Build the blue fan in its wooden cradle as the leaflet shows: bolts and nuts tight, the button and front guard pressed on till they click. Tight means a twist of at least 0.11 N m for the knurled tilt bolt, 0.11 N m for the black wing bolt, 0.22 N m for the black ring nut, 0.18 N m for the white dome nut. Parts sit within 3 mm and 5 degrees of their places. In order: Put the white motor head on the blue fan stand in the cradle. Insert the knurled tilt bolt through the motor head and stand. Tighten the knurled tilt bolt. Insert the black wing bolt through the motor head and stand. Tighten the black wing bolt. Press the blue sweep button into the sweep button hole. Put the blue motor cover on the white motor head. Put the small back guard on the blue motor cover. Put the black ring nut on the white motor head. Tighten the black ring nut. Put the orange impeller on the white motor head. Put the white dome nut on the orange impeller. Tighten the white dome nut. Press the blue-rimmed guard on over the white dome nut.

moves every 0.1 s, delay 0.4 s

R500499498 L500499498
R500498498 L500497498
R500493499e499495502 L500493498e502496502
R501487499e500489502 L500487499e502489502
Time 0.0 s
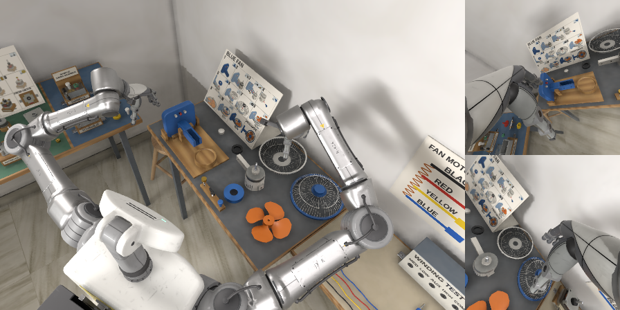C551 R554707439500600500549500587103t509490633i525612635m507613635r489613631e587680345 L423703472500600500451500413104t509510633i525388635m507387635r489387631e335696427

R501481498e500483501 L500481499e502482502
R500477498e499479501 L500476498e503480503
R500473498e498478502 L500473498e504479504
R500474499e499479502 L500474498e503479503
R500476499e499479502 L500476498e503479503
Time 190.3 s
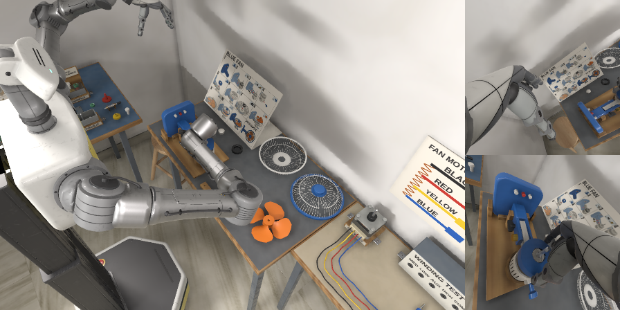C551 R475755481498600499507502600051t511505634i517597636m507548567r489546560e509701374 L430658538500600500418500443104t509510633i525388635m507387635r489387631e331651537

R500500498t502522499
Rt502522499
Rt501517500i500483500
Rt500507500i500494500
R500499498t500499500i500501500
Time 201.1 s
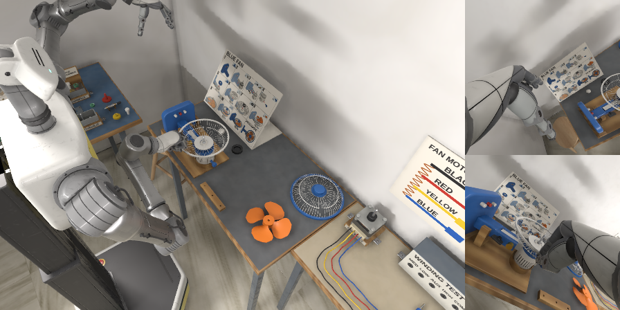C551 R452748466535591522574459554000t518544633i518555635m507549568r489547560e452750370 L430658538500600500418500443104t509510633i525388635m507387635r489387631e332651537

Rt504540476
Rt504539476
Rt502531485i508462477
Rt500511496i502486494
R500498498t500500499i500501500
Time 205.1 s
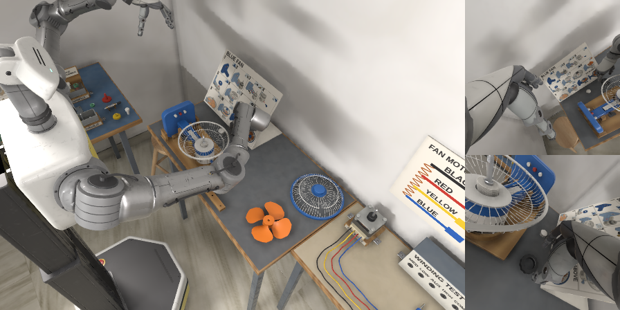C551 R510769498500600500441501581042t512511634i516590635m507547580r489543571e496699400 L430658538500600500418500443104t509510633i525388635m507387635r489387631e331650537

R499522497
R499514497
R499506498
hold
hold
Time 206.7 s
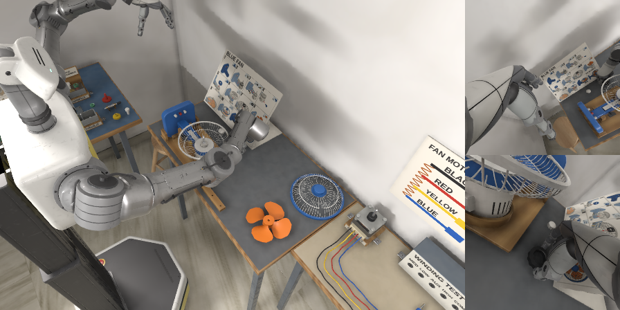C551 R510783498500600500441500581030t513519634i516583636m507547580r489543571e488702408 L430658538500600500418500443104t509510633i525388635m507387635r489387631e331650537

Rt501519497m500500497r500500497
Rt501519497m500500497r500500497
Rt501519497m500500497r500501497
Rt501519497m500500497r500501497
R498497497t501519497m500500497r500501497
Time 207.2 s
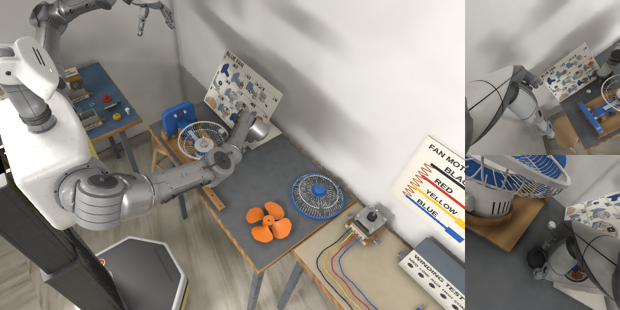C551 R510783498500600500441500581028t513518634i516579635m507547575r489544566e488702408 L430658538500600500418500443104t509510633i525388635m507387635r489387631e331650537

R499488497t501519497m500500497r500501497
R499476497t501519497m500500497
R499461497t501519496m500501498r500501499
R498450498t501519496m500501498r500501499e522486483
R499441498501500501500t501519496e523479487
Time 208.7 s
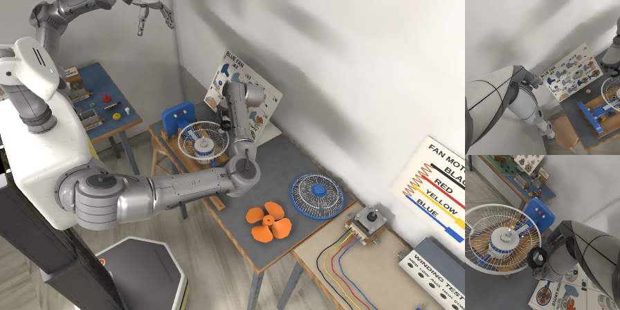C551 R492735490501600501419501559029t513518634i516579635m507549567r489546560e507689390 L430658538500600500418500443104t509510633i525388635m507387635r489387631e331650537

R482529491499492502500t500519497
R493527496t500519497
R498517498t500519496i503481496
R500508499t500519496
Rt500519496
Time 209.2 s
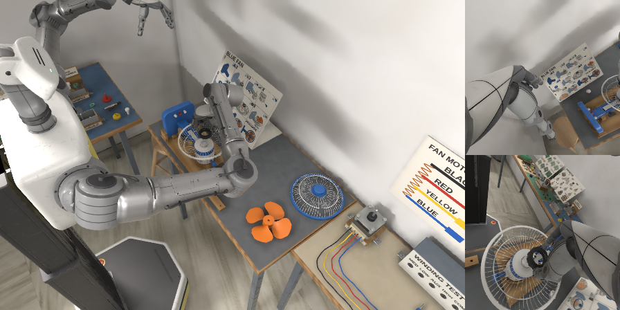C551 R474742482501600500403501525029t513518634i516579635m507549567r489546560e505694392 L429658538500600500418500443104t509510633i525388635m507387635r489387631e331650537

Rt500519496
Rt500519497
R500499498t500519497
Rt500519497
R499500498500500499500t500519496
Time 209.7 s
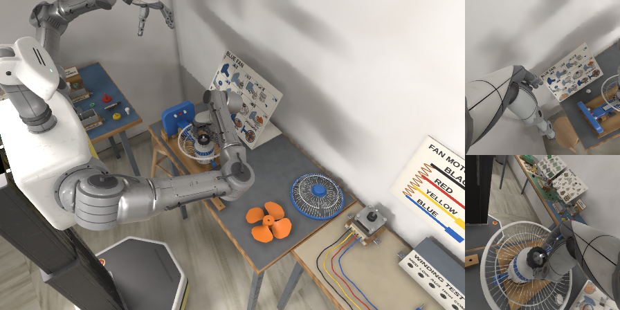C551 R473747482500600500403500525029t513518634i517579635m507549567r489546560e503696392 L430658538500600500418500443104t509510633i525388635m507387635r489387631e331650537

R499505499499500498500t500519496i501482496
R498511500498500497500t500519496
R498513500t501519497
R499511500t500519497
R500505499t500519497
R500501498t500519496
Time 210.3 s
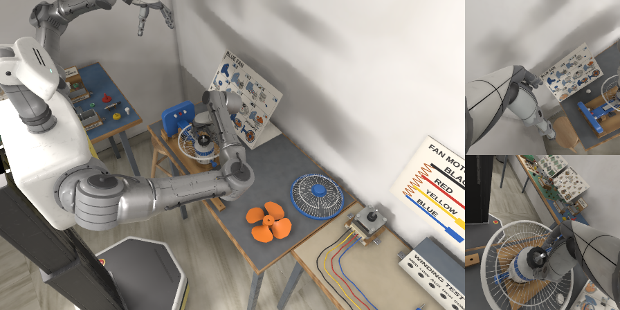C551 R473749482502600498403502525029t513518634i516579635m507549567r489546560e503697393 L430658538500600500418500443104t509510633i525388635m507387635r489387631e331650537

Rt500519496
Rt500519496
R500500498500504500500t500517497i503483497
R501500499500521499500t500515498i503485497
R502500498500540499500t500514498i502486498
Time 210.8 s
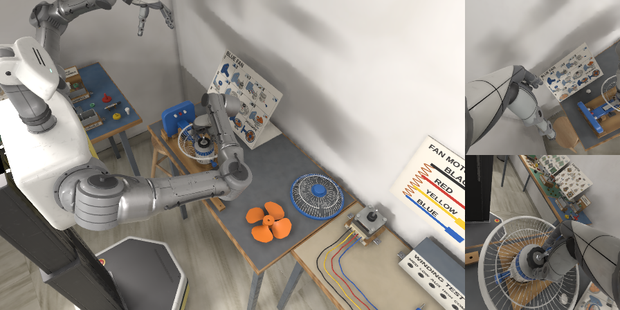C551 R473752482502600498403503525029t513518634i516579635m507549567r489546560e502698393 L430658538500600500418500443104t509510633i525388635m507387635r489387631e331650537

R502500497500550500500t500513498i501487498
R502500497501553500500t500512498
R501500497501554500500t499512498
R501500497501554499500t499512499i501487498e482538481
R501500497500553499500t499511499
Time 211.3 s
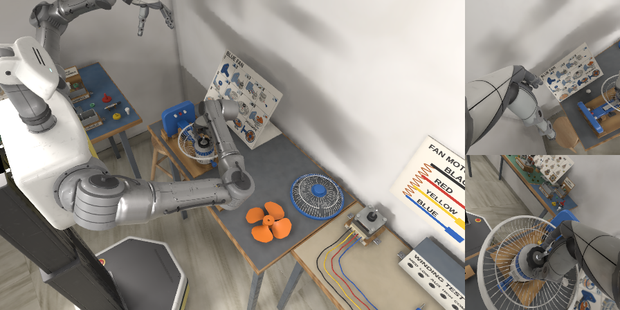C551 R474752482502600496425504566029t513519634i517579635m507549567r489546560e504703383 L430658538500600500418500443104t509510633i525388635m507387635r489387631e331650537

R500500497500553499500t499511499
R500500497500553499500t499511498
R500500496500554499500t499511498
R499500496500553499500t500511498i501488498e472514525
R498500496500550499500t500509499i501491499e491493529
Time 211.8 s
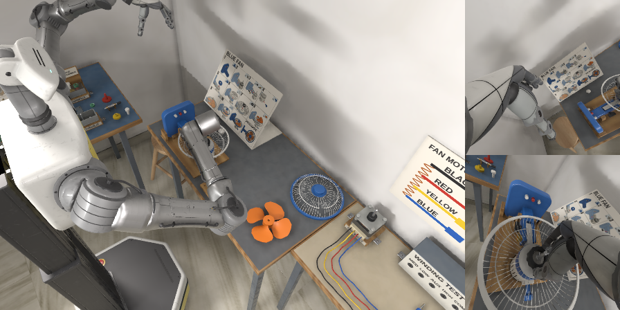C551 R474752481498600496509504600029t513519634i517579636m507549567r489546560e495721374 L430658538500600500418500443104t509510633i525388635m507387635r489387631e331651537

R499500497500530498500t500503500i500497500e506483521
R500500498499506499500t500499500i501500500e513484508
R500500499499477499500i500501500
R499499499500455500500t500499500e536475476
R499498499500444500500t500499500i500501500
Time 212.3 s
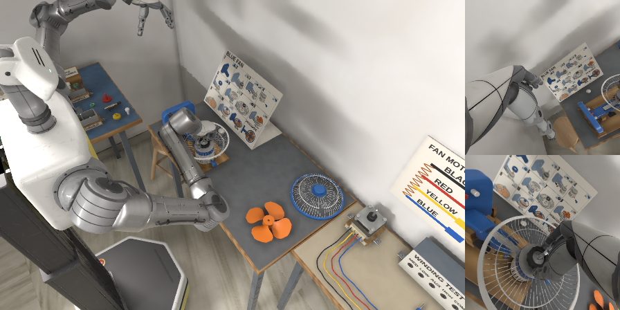C551 R474752481496600500579503561029t513518634i516580636m507549567r489546560e486725384 L430658539500600500418500443104t509510633i525388635m507387635r489387631e332651537

R499497498501442500500t499497500i500502500
R498497499501441501500t499496500i500506500m500499504r500499503
R498498499501441501500t500498500m500499506r500498506
R499497499502443502500i500503499m500500507r500498508
R500498499501445502500i500500499m500501505r500498507
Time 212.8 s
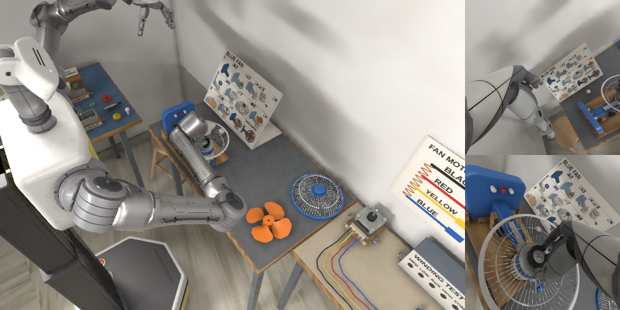C551 R474753481500600497520503598034t513516634i516584636m507549567r489546560e502712375 L430658538500600500418500443104t509510633i525388635m507387635r489387631e332651537

R500497499501445502500i500499500m499501505r500499505
R499496500501444502500m499500504
R497496500501443502500m500499506
R496497499500442502500t500499500i500499500r500500501
R496498499499441501500t500503500i500500499m500499502
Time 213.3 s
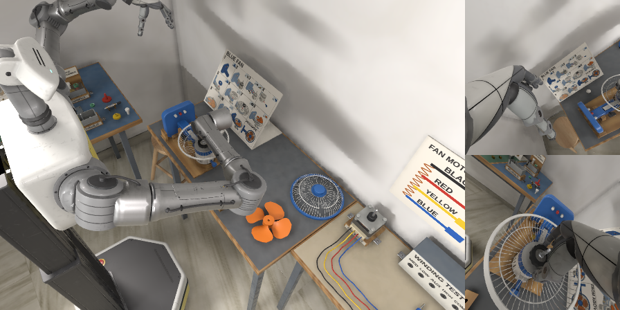C551 R475753480503600498428503569038t513514634i516589635m507548576r489543570e512688381 L430658538500600500418500443104t509510633i525388635m507387635r489387631e331651537

R497498499499443501500t501506500i500501500
R497498498499458501500t501509500i500501500
R498498497499479500500t499499500i500496500m500500499
Rt500501500i501491500m500500497r500501498
R500499497500503499500t500506499i501487499m500500496r500500497
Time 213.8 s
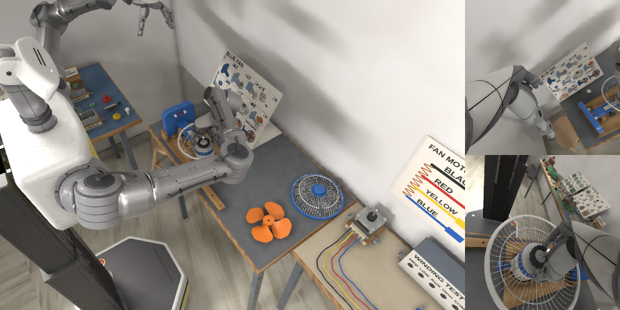C551 R474753481500600501403501475035t513516634i516588635m507547581r489543571e499685406 L430658539500600500418500443104t509510633i525388635m507387635r489387631e331650537

R500499498500521499500t500510499i501488499r500500497e511502486
R500499499500542500500t501511498i501489498m500500496r500500497
R501499498501556500500t501511498i501489498r500500497e532508451
R501499497501559500500t501511498m500500497r500500497
R501499497501559500500t500511499i500488499m501500497r500500497
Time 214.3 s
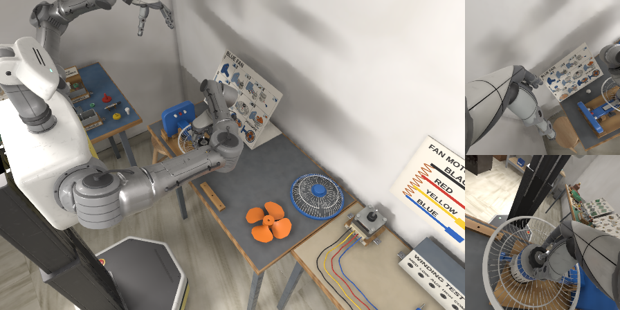C551 R473753481501600500405501468029t513519634i517581635m506547578r489543569e498684408 L430658538500600500418500443104t509510633i525388635m507387635r489387631e332650537

R500499498502557501500t500510499m501500497r500501497
R500499498502556501500t500510499m500500497r500501497e510520459
R499499497502554501500t500509498i501487498m500500497r500501497
R499499498502555500500t500510499m500500497r500501498
R499499498502557499500t500510498m500500497e476556487
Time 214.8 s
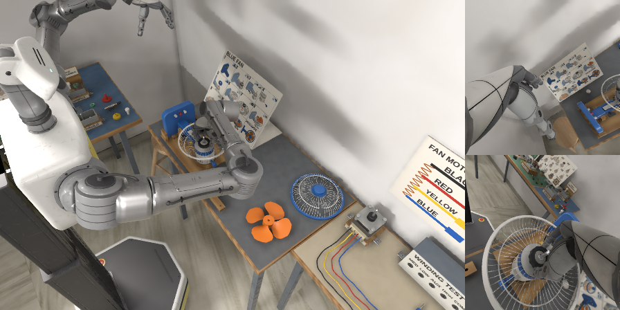C551 R474753481502600498422503563028t514520634i516582636m507547573r489544564e511687384 L430658538500600500418500443104t509510633i525388635m507387635r489387631e331650537

R499499498502559499500t500510499m500501498r500502499
R499499498501560499500t500510498
R499499499501559498500t500510498m500501499
R499499499500560498500t500510498e455531536
R499499498500546498500t500505499i501494499
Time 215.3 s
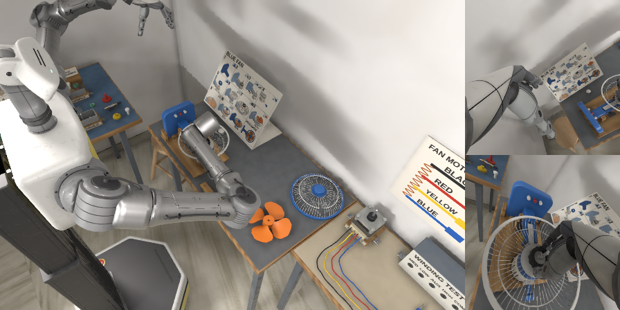C551 R474753481499600499510502599028t514520634i516582636m507548568r489546561e504710374 L430658538500600500418500443104t509510633i525388635m507387635r489387631e331651537

Rt500501500i500501500
R500499498500492499500t500500501m500500501
R500499498500465499500t500499500i500501500
R500499498500449500500e540472472
R500498499500443500500t500499500i500501500
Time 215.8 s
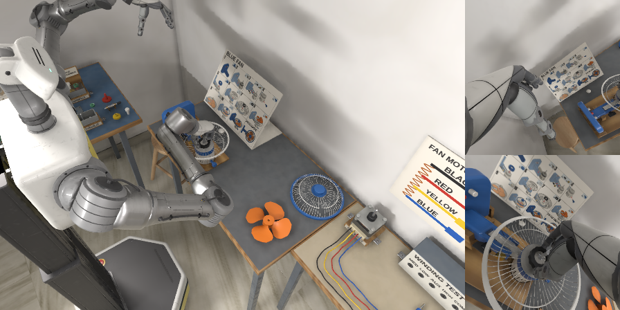C551 R473753481499600500579501561030t513520634i517582636m507549568r489547560e487724385 L429658539500600500418500443104t509510633i525388635m507387635r489387631e332650537

R499498499500442501500t499495500i500504500m500499501r500499501
R499498499501441501500t499496500m500498505r500498505
R499498499501442502500i500502500m500496508r500499506
R500498499500445502500m500499510r500499506
R500497499500447502500i500499500m500500508r500499506
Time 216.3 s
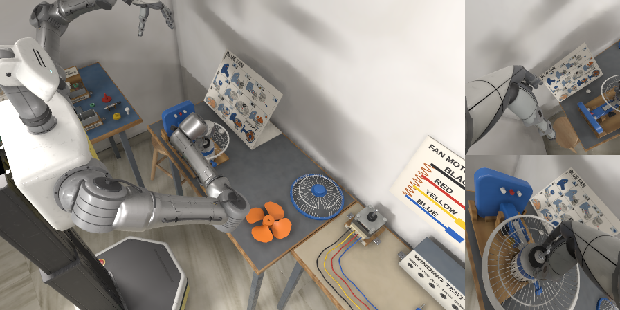C551 R474753481502600498509502600034t513517634i516586636m507549568r489547560e504709374 L430658538500600500418500443104t509510633i525388635m507387635r489387631e332651537

R500496499500448502500m500501507e496474535
R499496500500447502500m500502507r500499503e486490539
R497497499500445502500
R497497499500442501500m500501501
R497498499499441501500t501504500m500500497r500500501
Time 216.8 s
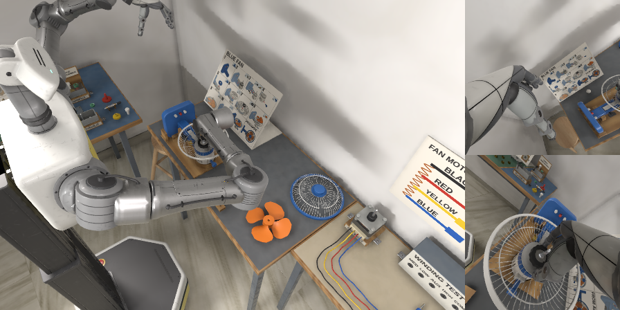C551 R474753481502600499423502563036t513514634i516588636m507546580r489544570e512685383 L430658539500600500418500443104t509510633i525388635m507387635r489387631e331651537

R497498498499446500500t501507500m500500496
R498498498499465500500t500501500i500499500e473492536
R499498497499484499500t499502500i500494500m500500497r500500499
R500498497499497499500t500506499i501489499m500500496r500500497
R500499497500507500500t500510498i501487498
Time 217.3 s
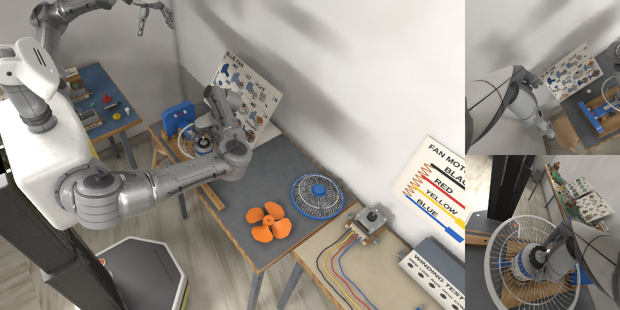C551 R474753481500600501405500470033t513517634i516587636m507547582r489544571e499684407 L430658539500600500418500443104t509510633i525388635m507387635r489387631e331650537

R500499499500528500500t500510498m500500496r500500497
R500499498500548500500t501512498i501489498m500500497r500500497e529507460
R501498498501558500500t501512499m500500497r500500497
R501499497501559500500t500511499m500500497r500500497
R501499498501556500500t500511499m500500497r500500497
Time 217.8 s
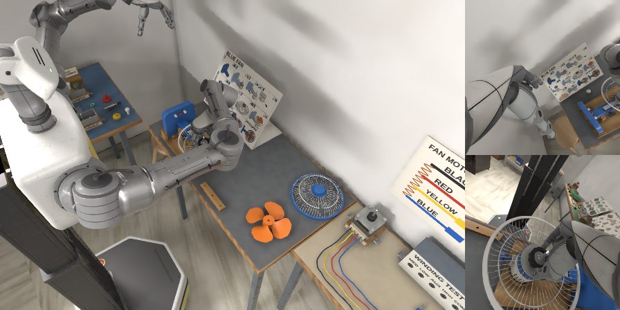C551 R473753481501600500404501472030t513519634i517582635m507548577r489544568e499683407 L430658538500600500418500443104t509510633i525388635m507387635r489387631e332650537

R500499498502553501500t500510499m500500497r500501497
R499499498502551501500t500509499m500500497r500501497e509516465
R499499497502551501500t500509498m500500497
R499499497502553500500t500510498m500500497r500501498
R498499498502556499500t500510498m500500497
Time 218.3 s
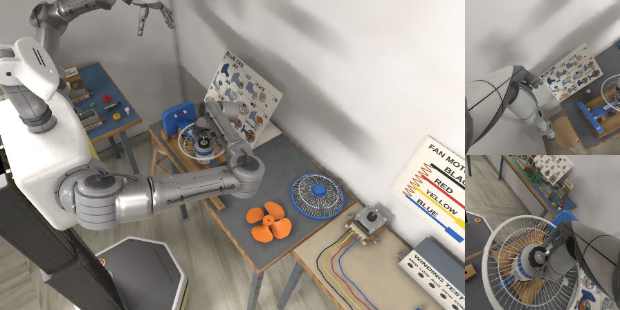C551 R474753481502600498424503565029t514520634i517583635m507548573r489544564e512684384 L429658538500600500418500443104t509510633i525388635m507387635r489387631e331651537

R498499499502558499500t500509499r500501499
R499499499502559499500
R499499499501560499500
R499499499500560499500
R499499498500547498500
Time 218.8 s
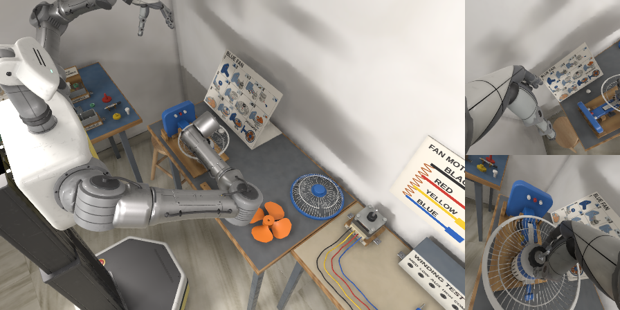C551 R474753481500600498510502600029t514520634i517583635m507548568r489546561e506706374 L430658538500600500418500443104t509510633i525388635m507387635r489387631e331651537

R499498498500525498500t500510499r499501500
Rt501510499
hold
Rt501511498
Rt500505499i500494499
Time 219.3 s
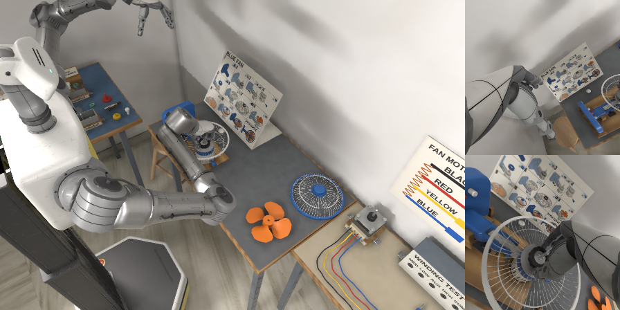C551 R473753481499600500581501559029t513519634i517582635m507548568r489546560e489722386 L429658539500600500418500443104t509510633i525388635m507387635r489387631e332651537

R499499499500497500500t500499500i499500500
R500499499500484500500i500501500e514491490
R500499498500464500500t500499500
R500499498501449500500t500499500i501501500e539471470
R500499498501443501500t500499500
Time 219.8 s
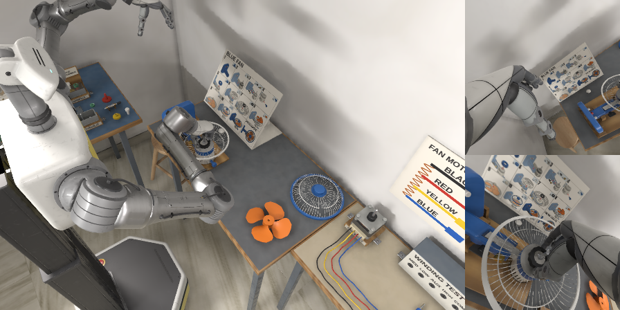C551 R473753481500600499580501560030t513519634i517583635m507548568r488547560e489721386 L430658538500600500418500443104t509510633i525388635m507387635r489387631e332651537

R500498498500441501500t499497500i500503500
R499498499500441502500
R499498499501444502500
R500498499501448502500
R501498499501451502500i500499500m500500501
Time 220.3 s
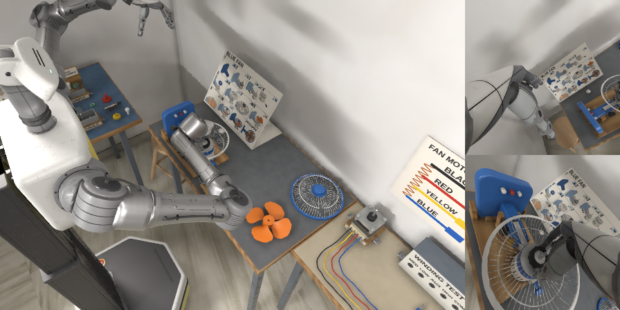C551 R474753481502600498509502600033t513517634i517585635m507548567r488547560e506706375 L430658538500600500418500443104t509510633i525388635m507387635r489387631e331651537

R500497499500451502500
R499497499500450501500
R498497499500447501500
R497498499499444501500i499500500m500499509r501497508
R497498498499442501500t500503500m500499512r501497511
